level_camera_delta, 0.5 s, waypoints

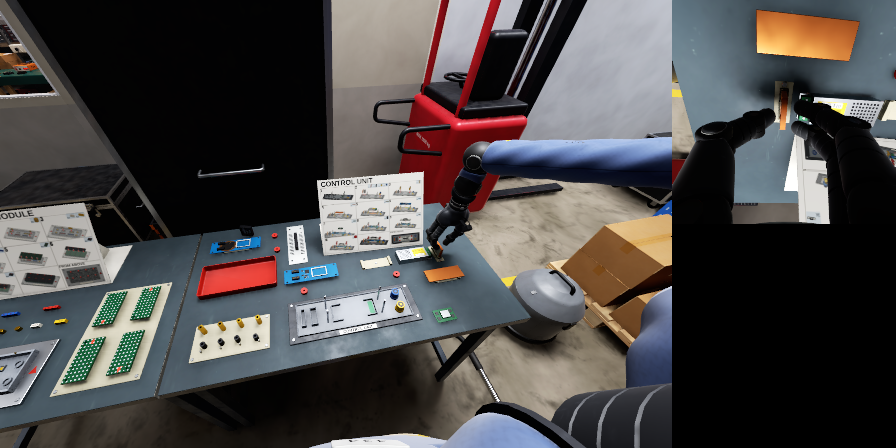R 405 709 650, -3 100 -1, -98 -4 -20, 22, tips 0 -23 177, 15 22 178, -15 21 178. Base. Head -12 43. Camera 782, 0 68 73, 100 0 0

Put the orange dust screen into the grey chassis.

R500519501500500500499t500500500i500499499m500500500 B500500500 E499500
